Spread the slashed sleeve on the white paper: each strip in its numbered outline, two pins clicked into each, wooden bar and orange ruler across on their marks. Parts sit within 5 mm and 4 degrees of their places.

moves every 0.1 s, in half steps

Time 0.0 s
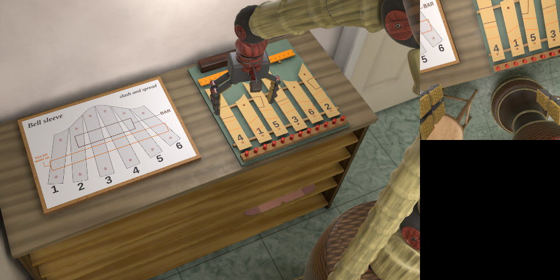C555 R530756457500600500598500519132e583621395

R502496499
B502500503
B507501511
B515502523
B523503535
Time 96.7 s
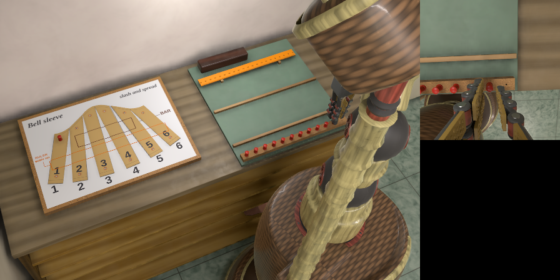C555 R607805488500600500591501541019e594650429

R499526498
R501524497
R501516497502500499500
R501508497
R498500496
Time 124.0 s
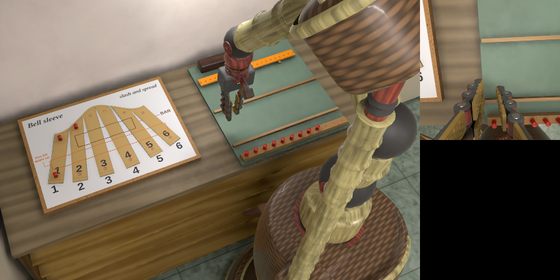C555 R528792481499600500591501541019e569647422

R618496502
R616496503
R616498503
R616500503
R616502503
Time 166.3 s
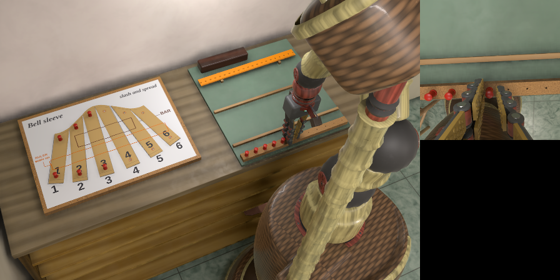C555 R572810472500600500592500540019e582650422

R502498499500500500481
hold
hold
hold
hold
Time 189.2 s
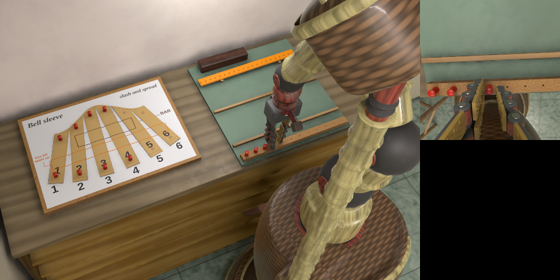C555 R558808466500600499591500541019e578648417

R502516499
R500508500503500501500
hold
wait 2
R502498499500500500481
hold
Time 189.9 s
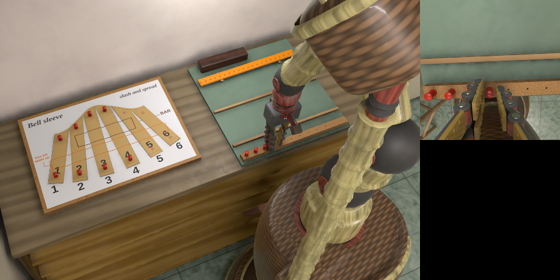C555 R558810466500600500591500541019e577649419

hold
hold
hold
hold
hold
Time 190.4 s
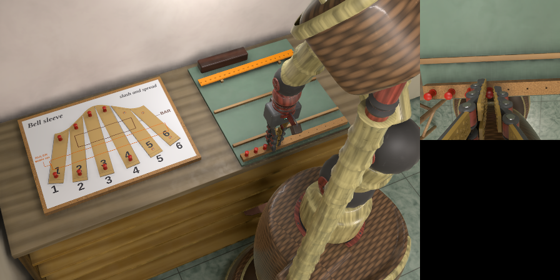C555 R558810466500600500591500541009e577649419

hold
hold
hold
hold
hold
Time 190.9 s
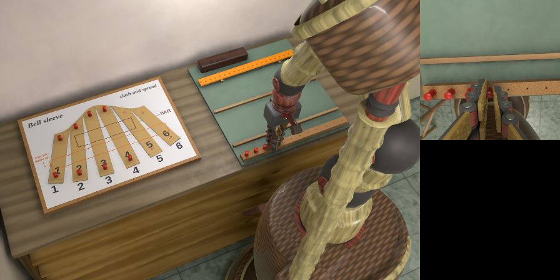C555 R558810466500600500591500541008e577649419

R502486499
R500472500
R496454500
R486442502
R459438511
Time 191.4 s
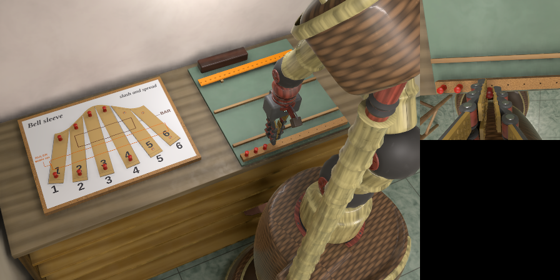C555 R556801467500600501591500541008e580646412

R429444518
R407458524
R399472526
R395484525
R393492526
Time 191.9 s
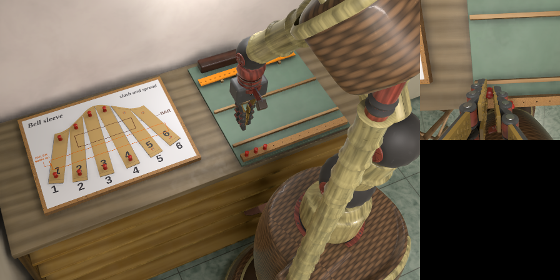C555 R531793473501600500591499541008e573645415

R393496526
R394496528
R393498526
R393498526
R394500528
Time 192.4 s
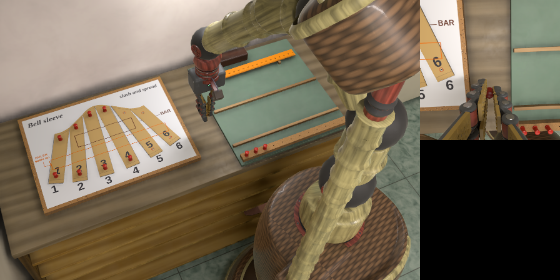C555 R504792480501600500591499541008e558650425

R394498528
R394500528499500503500
R394498528
R394502528
R395504525
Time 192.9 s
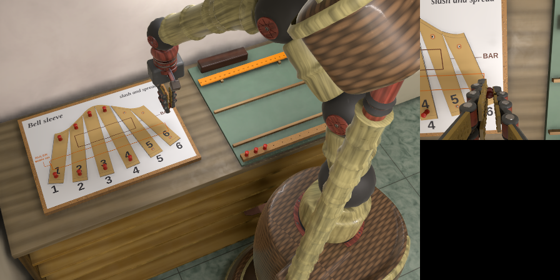C555 R475793488501600500591499541008e541658434

R395508525
R396512527
R400520527
R407528524
R423532519
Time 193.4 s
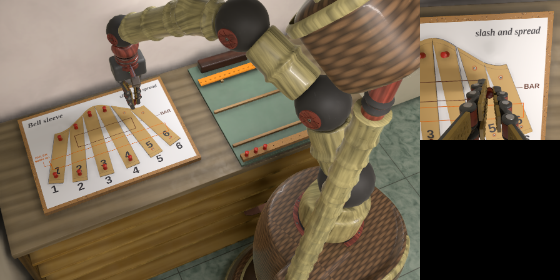C555 R449798494501600500591499541008e523672442

R441532515
R463528511
R479520508
R493508503
R500500500
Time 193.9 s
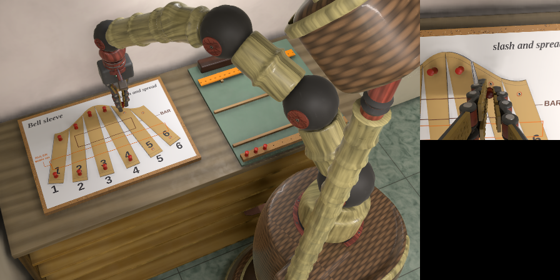C555 R441804497500600500591500541008e516681445

hold
hold
R503504501
R504512503
R505516502
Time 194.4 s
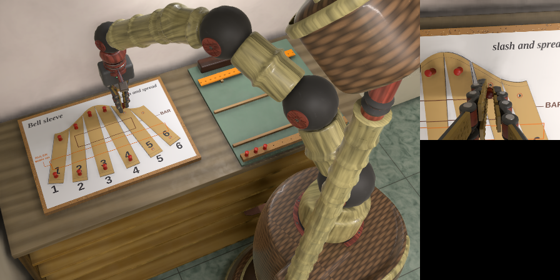C555 R442806497500600500591500541008e516682445

R503514501
R502510499
R502510499
R502510499
R502512499
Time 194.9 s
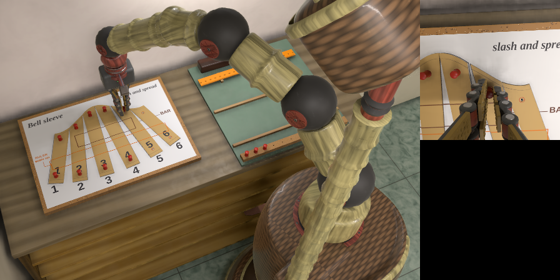C555 R442810497500600500591500541008e515684446

R504512498
R505514497
R505516497
R507520497
hold
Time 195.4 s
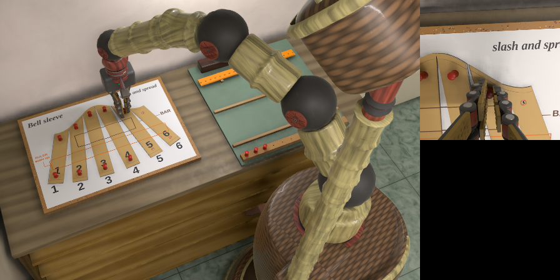C555 R442813497500600501591500541008e514685446

R507512497
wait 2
R504506498
R502500499499500498511
R500498500
hold
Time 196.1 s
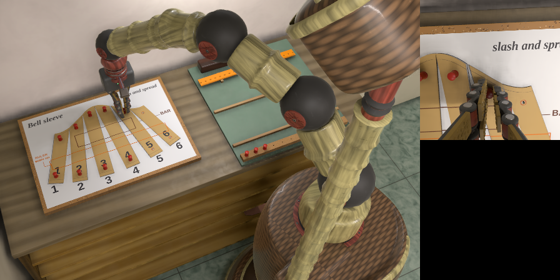C555 R442813497501600500591499541008e514685446

hold
hold
hold
R504492498
R504484500
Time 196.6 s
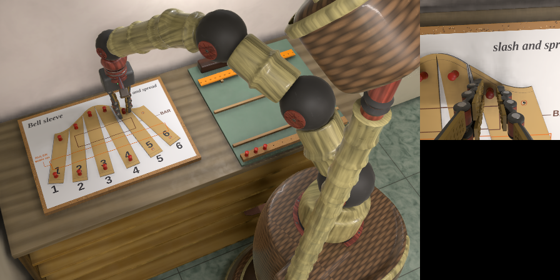C555 R442812497501600500591499541019e514685446

R504470500
R506450499
R515434495
R542428487
R572432479
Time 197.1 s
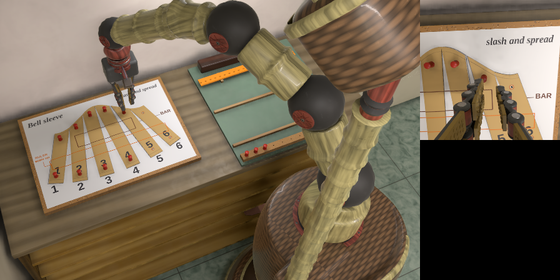C555 R447799495500600500591500541019e519677443

R595448473
R607466469
R610482466
R610488466
R613494467
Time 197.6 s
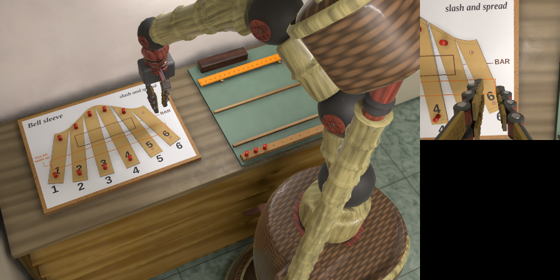C555 R474792487500600501591500541019e538660435

R613496467
R613498467
R613498467
R613498467
R613496467
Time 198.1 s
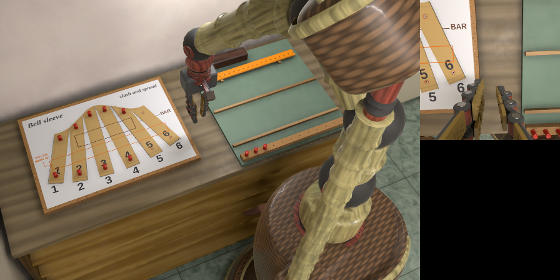C555 R503792478499600500591500541019e556651426

R613498467
R613500467
R611504468
R611508468
R609514468
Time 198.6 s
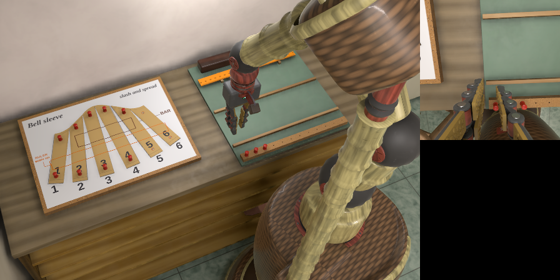C555 R532794469499600500591501541019e572646415

R605520470
R592524474
R573526481
R549522486
R531516490
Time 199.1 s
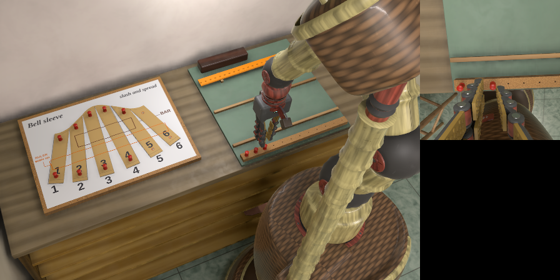C555 R550800463499600500591501541019e579646410

R514508498
R506502499
hold
hold
R502504499
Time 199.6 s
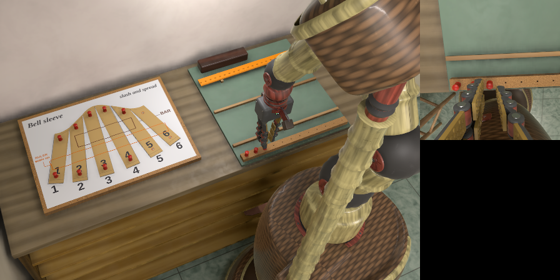C555 R551801463500600500591500541019e579646411

R502514499
R502522499
R502526499
R502526499
R502524499
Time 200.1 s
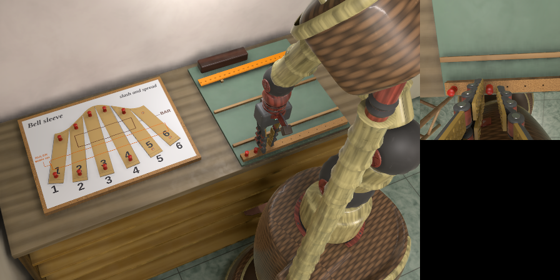C555 R551808463500600500591500541019e576648416

R502516499
R501508502
hold
hold
R501498497501500502481
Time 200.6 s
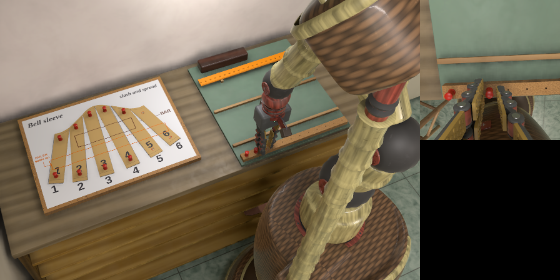C555 R551810463500600500591500541019e575649418

hold
R502498499500500500500
hold
hold
hold
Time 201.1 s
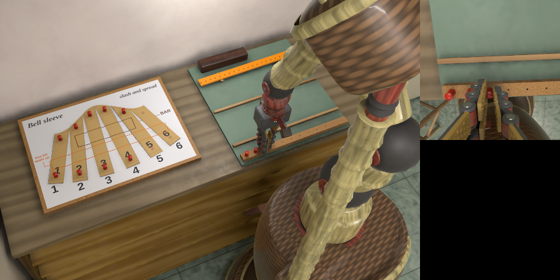C555 R551810463500600500591500541009e575649418

hold
hold
hold
hold
R502486499
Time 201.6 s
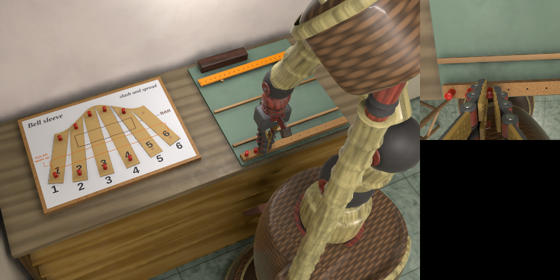C555 R551810463500600500591500541008e575649418

R502474499
R497456499
R487442500
R459438497
R430442498
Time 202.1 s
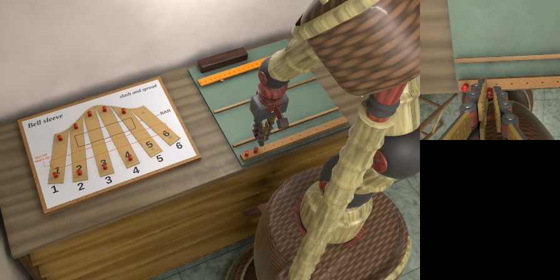C555 R546798463500600501591499541008e579645410

R406458498
R395472499
R391484499
R391490499
R391494499
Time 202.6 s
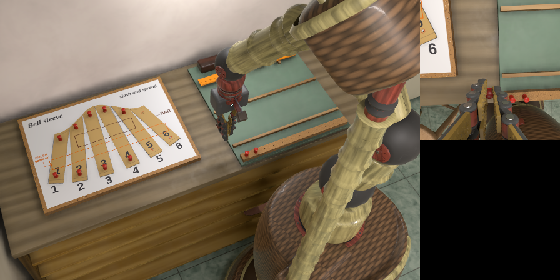C555 R518792463501600500591499541008e570645413

R391498499
R391502499
R391504499
R391508499
R393514498
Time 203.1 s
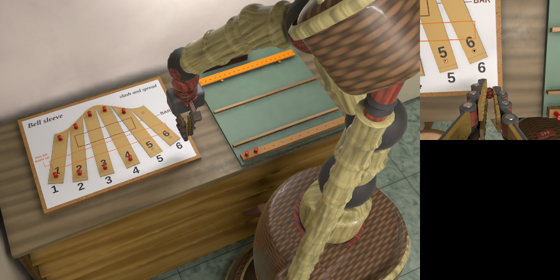C555 R490794463501600500591499541008e553650419

R397522498
R404528499
R420534500
R440534500
R462528500
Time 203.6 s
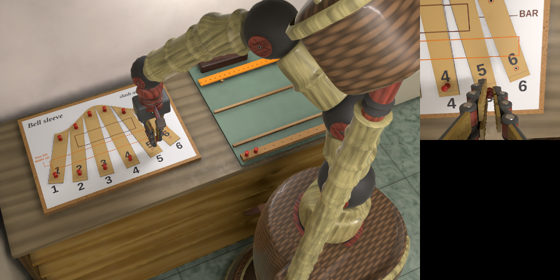C555 R469802462501600500591499541008e536659425

R478520500
R491510500
R497502499
hold
hold
R504506503
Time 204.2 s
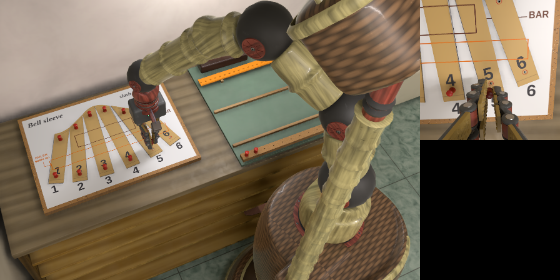C555 R466804462500600500591500541008e533662426

R504512503
R504516503
R503514501
R503512501
R502510499
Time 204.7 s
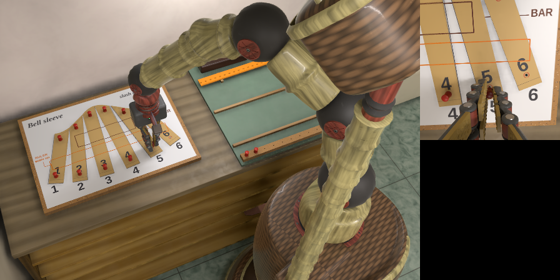C555 R467809463500600500591500541008e531664427

R502510499
R502512499
R502512499
R505514497
R505518497
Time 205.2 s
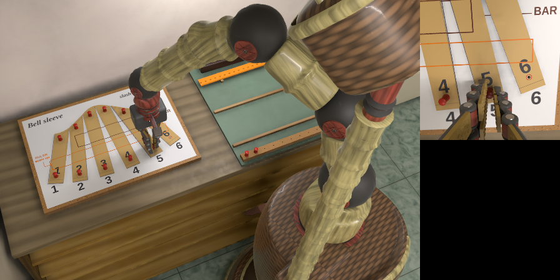C555 R467811463500600501591500541008e529665428

R507520497
R507516497
hold
hold
R505506497
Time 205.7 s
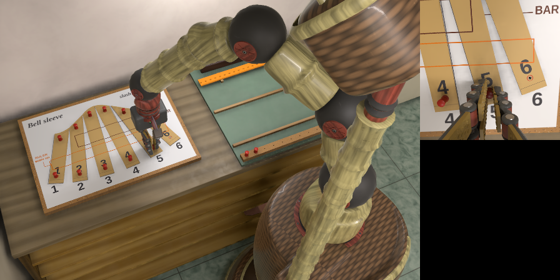C555 R467812463500600501591500541008e529666428

R502500499497500499511
R502498499
hold
R502498499501500502500
hold
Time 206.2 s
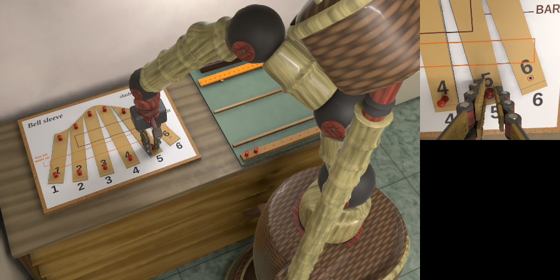C555 R467813463500600500591500541018e529666428

hold
R504494500
R503484501
R502472499
R506452499
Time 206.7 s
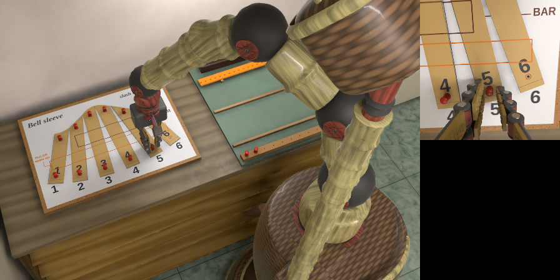C555 R467809463500600500591500541019e530664427

R517436499
R542426500
R573434496
R598450496
R609466497
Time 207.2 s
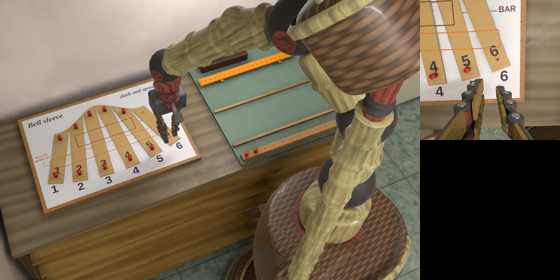C555 R483794462499600500591501541019e546653421

R614482497
R616490498
R618496497
R617500495
R617506495
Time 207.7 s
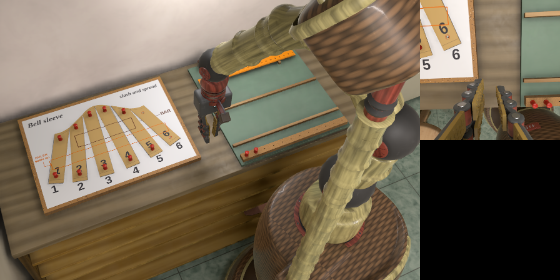C555 R512793461498600500591501541019e565647415

R616508498
R615514496
R611520496
R596526497
R575528500
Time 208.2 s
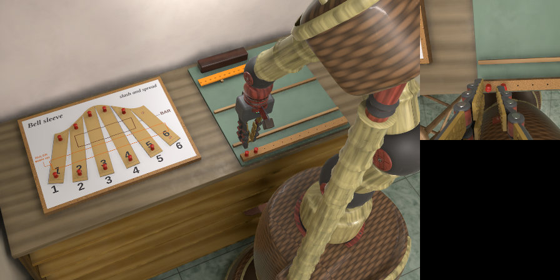C555 R539798460498600500591502541019e577645409

R550524498
R532518498
R515508499
hold
hold
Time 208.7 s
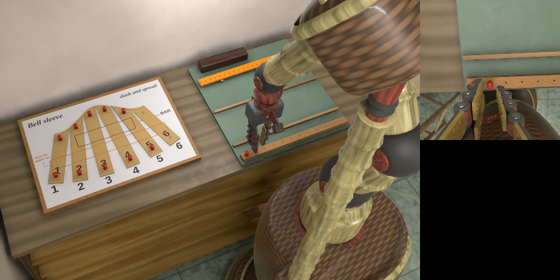C555 R544801460499600500591501541019e577646410

R503506501
R503514501
R503522501
R502526499
R502528499
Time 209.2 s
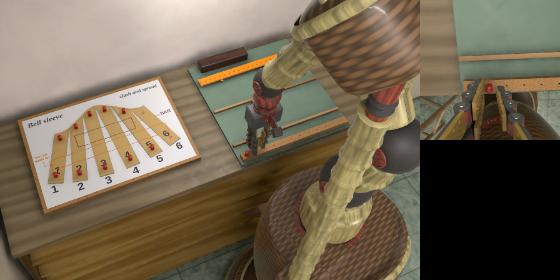C555 R545807460500600500591500541019e575648414

R502524499502500499500
R502516499
R502508499
hold
hold
R502498499500500500481
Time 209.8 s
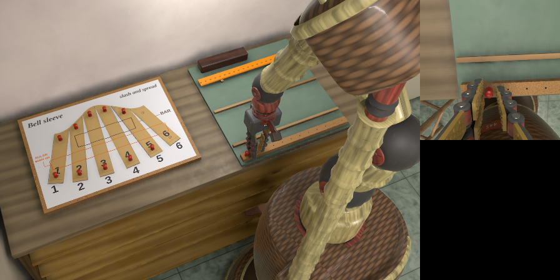C555 R545810460500600500591500541019e572649418

hold
hold
hold
hold
hold
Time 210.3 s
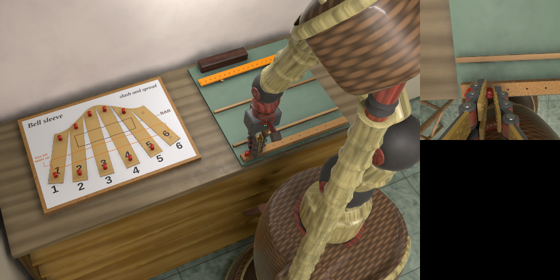C555 R545810460500600500591500541009e572650418

hold
hold
hold
hold
R502486499
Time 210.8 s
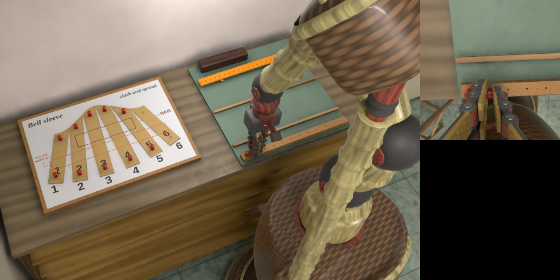C555 R545810460500600500591500541008e572650418

R500474500
R496456502
R489442505
R463438515
R438444527
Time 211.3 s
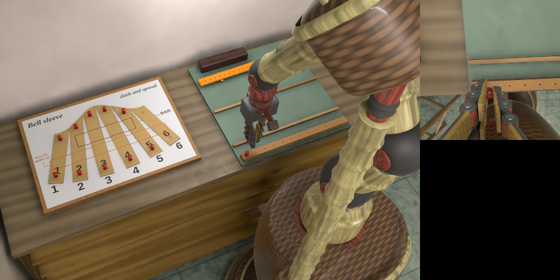C555 R539798462500600501591499541008e576646410

R414458538498500501500
R406472540
R402484540
R402490540
R402492542
